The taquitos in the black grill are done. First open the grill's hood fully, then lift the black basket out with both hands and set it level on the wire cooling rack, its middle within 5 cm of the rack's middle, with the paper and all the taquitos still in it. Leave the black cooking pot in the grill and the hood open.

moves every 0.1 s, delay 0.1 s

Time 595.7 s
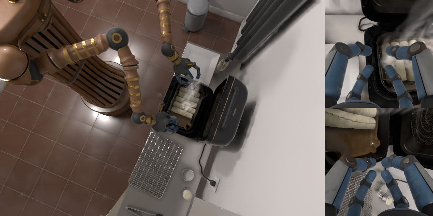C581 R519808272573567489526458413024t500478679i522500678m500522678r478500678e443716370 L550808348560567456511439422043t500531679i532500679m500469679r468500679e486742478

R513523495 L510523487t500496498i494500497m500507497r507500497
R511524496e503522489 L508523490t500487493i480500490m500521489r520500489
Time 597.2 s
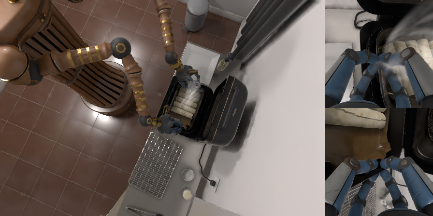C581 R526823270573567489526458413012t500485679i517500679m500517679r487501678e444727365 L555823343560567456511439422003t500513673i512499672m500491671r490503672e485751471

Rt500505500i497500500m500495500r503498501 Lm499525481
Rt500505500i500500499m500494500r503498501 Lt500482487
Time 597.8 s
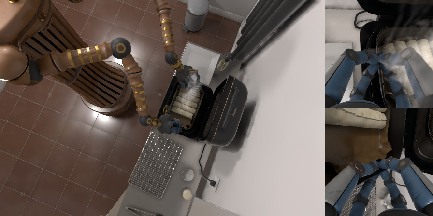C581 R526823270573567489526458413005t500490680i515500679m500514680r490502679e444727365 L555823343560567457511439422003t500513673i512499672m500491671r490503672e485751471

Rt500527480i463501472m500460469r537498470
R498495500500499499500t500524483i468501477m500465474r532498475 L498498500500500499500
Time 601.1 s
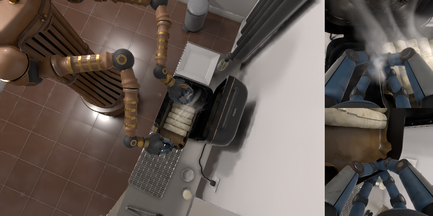C581 R509800237576563487523455414000t500491679i511499678m500511679r493500677e449717346 L539800309563563455508437423003t500512673i511498672m500490672r489502672e492743447

R476498456500500500500t499532475i463503470 L477497456e498502455
R476499456t499532475 L477497457e495504456
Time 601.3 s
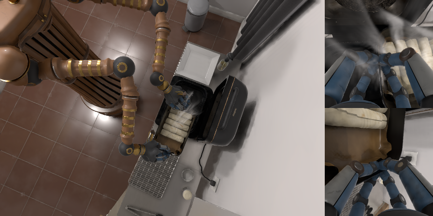C581 R504799227577563487523455414001t500491679i511499678m500511679r493501677e450719337 L534800299563563455508437423003t500512673i511498672m500490672r489502672e492743437

R476498456500500500500t499532475 L477497457499501500500e493503455
R475497456t499532475 L477498457e492500456
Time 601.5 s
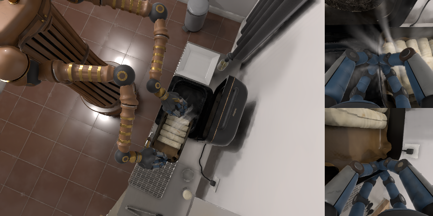C581 R498800214576563487523455414001t500491679i511499678m500511679r493500677e450721322 L528799286562564455508437423003t500512673i511498672m500490672r489502672e490743422

R476497456t499532475 L477498458
R476497457500501500500t499532475 L477497458499501499500
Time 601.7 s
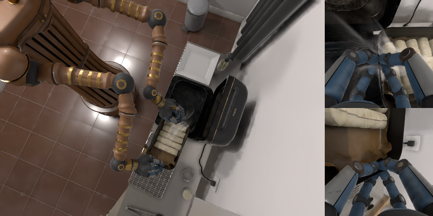C581 R494800207576563487523455414001t500491679i511499678m500511679r493501677e450722318 L525800278562564454508437423003t500512673i511498672m500490672r489502672e489743417

R476498458t499532475i463502471e491509457 L478498458
R477503459t499532475e488513455 L479503460500501500500
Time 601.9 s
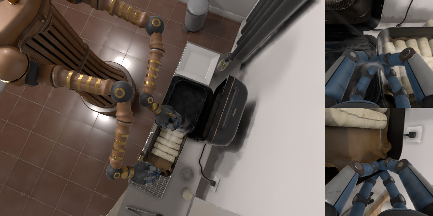C581 R489800197576563486522455413000t500491679i511499678m500511679r493500677e448722308 L520800268562563454507437423003t500512673i511498672m500490672r489502672e486743407

R479509462t499532475e486515457 L480509463
R481516467t499532475 L482516468499501499500
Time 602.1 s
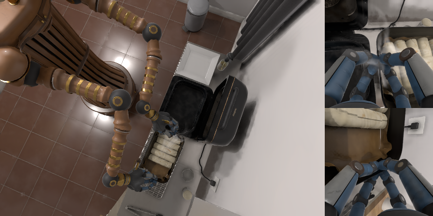C581 R483802185576563487522455413001t500491679i511499678m500511679r493501677e444726294 L514802257562564454507437422003t500512673i511498672m500490672r489502672e480744393

R483523472t499532475 L484524473
R486526475t499532475 L486527476499501500500e480506469
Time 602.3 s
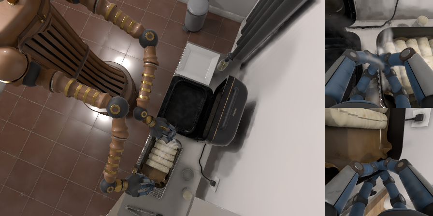C581 R480808178576563487522455413000t500491679i511499678m500511679r493500677e441730286 L511808250562563454507437422003t500512673i511498672m500490672r489502672e476747386

R486528478t499532475 L488528478e480500469
R487528480t499532475 L489528481e479502471
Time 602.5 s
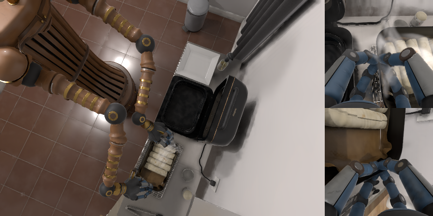C581 R478813174576563487522455413001t500491679i511499678m500511679r493500677e439732283 L509813245562564454507437422003t500512673i511498672m500490672r489502672e474747382

R489527484500501500500t499532475 L490527485e479502473
R493524491t499532475e487512481 L494524492e483504481
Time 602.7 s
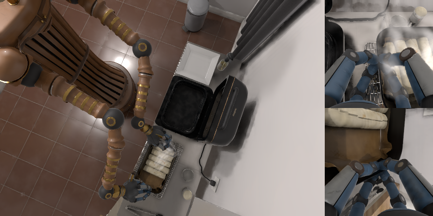C581 R475820169576563487522455413000t500491679i511499678m500511679r493500677e435737277 L506820240562564454507437422003t500512673i511498672m500490672r489502672e469747376

R497520498499500500500t498532475e490504485 L498520500e489508490
R499513502t498532475i464503472e493504490 L499516504e492507494
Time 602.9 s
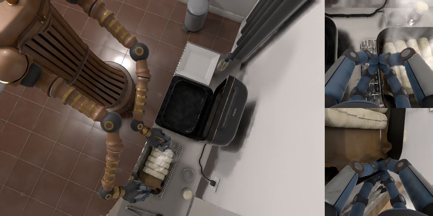C581 R474826167576563486521455413001t500491679i511499678m500511679r493500677e433739274 L505826238562563454507437423003t500512673i511498672m500490672r489502672e465747371

R499508503t500531477i463503471 L501511504e493503493
R499506502 L500507503m499527478r526491480e494500494
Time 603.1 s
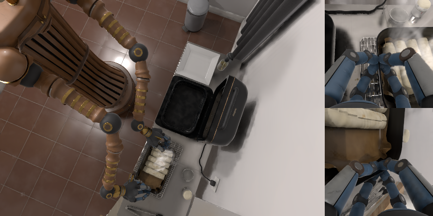C581 R474830167576563486521455413001t500491679i511499678m500511679r493501677e432740272 L506830238562563454507437423003t500512673i511498672m500490672r490502672e464748370

R498505501t500531476 L499506503500501500500e495500494
R498503501 L499506503e496502496
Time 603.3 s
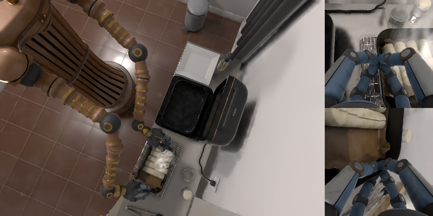C581 R474831167576563486521455413001t500491679i511499678m500511679r493501677e431741271 L506830238562563453506437423003t500512673i511498672m500490672r490503672e463747369

Le496504497
Ri464502471
